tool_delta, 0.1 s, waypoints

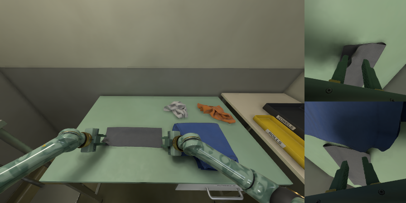R 65 547 320, -47 74 48, -3 53 -85, 30. L -289 549 335, 25 82 51, -2 -52 85, 30. Base. Head 0 38. Camera 1388, 0 62 79, 100 0 0

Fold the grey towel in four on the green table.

L500500500501500500500 B500500500 E500502
